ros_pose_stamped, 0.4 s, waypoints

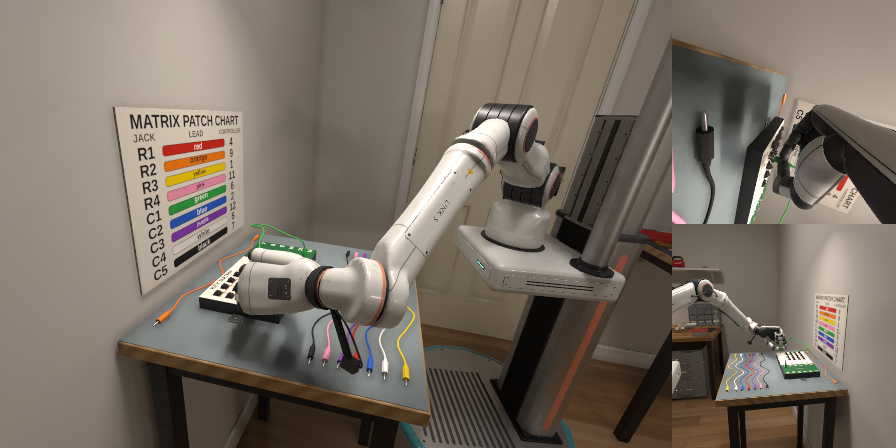R 713 316 62, 22 -88 -42, 97 24 1, 0, tips 23 50 155, 27 73 158, 9 65 88, -14 62 79, -31 60 72. Base. Camera 587 861 413, 0 -94 -34, -100 -3 9
pose: {position: {x: 0.7131, y: 0.3162, z: 0.0615}, orientation: {x: 0.523, y: 0.662, z: -0.327, w: 0.425}}
gripper: {position: 0.0000}
thumb: {thumb_x: 0.0227, thumb_y: 0.0499, thumb_z: 0.1552}
index: {index_x: 0.0266, index_y: 0.0726, index_z: 0.1581}
middle: {middle_x: 0.0090, middle_y: 0.0645, middle_z: 0.0884}
ring: {ring_x: -0.0140, ring_y: 0.0620, ring_z: 0.0794}
little: {little_x: -0.0313, little_y: 0.0596, little_z: 0.0719}
base: {forward: 0.0000, left: 0.0000, turn_left: 0.000}

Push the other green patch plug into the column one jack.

pose: {position: {x: 0.7131, y: 0.3143, z: 0.0618}, orientation: {x: 0.529, y: 0.660, z: -0.321, w: 0.425}}
thumb: {thumb_x: 0.0273, thumb_y: 0.0757, thumb_z: 0.1412}
index: {index_x: 0.0328, index_y: 0.0479, index_z: 0.1388}
middle: {middle_x: 0.0089, middle_y: 0.0646, middle_z: 0.0887}
ring: {ring_x: -0.0142, ring_y: 0.0620, ring_z: 0.0793}
little: {little_x: -0.0307, little_y: 0.0596, little_z: 0.0721}
